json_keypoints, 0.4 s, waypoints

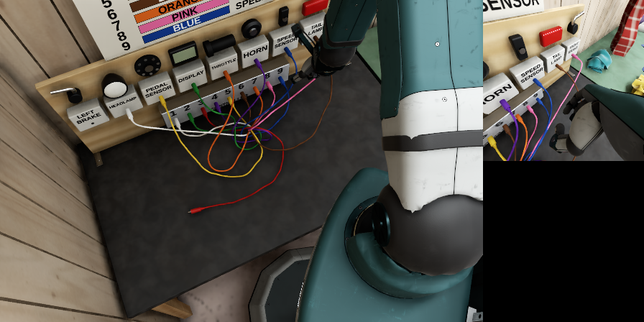R 314 -433 222, 52 15 -84, -38 -84 -39, 12, tips 17 27 107, 17 67 108, 7 43 74. Base. Camera 188 181 990, 21 -39 -90, -92 -39 -4
{"arm": {"points": [251.7, -451.4, 323.0, 320.6, -419.2, 228.7, 308.2, -446.4, 216.0], "thumb": [17.5, 27.5, 106.6], "index": [17.2, 66.8, 107.9], "middle": [6.6, 43.2, 73.6]}, "base": [0.0, 0.0, 0.000]}

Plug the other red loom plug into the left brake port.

{"arm": {"points": [319.9, -301.3, 313.7, 372.6, -257.3, 214.0, 374.2, -288.8, 206.2], "index": [17.2, 66.6, 107.8], "middle": [6.6, 43.1, 73.5]}, "base": [0.2, -0.1, 0.000]}
